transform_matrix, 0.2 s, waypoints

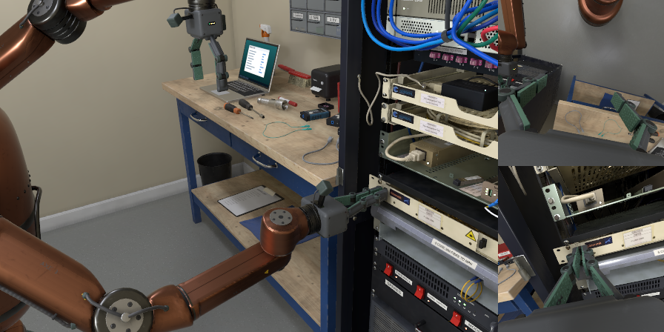R 913 -398 983, 100 0 0, 0 -100 -1, 7. L 669 -50 1216, 0 0 -100, 0 100 0, 138. Camera 245 -1092 1498, 40 82 -41, 88 -47 -7
right matrix: -0.003 0.002 1.000 0.913 -0.006 -1.000 0.002 -0.398 1.000 -0.006 0.003 0.983; gripper: 0.007
left matrix: -1.000 0.000 -0.001 0.669 0.000 1.000 0.001 -0.050 0.001 0.001 -1.000 1.216; gripper: 0.138

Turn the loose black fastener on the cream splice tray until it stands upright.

right matrix: -0.005 -0.004 1.000 0.914 -0.017 -1.000 -0.005 -0.401 1.000 -0.017 0.005 0.984; gripper: 0.020
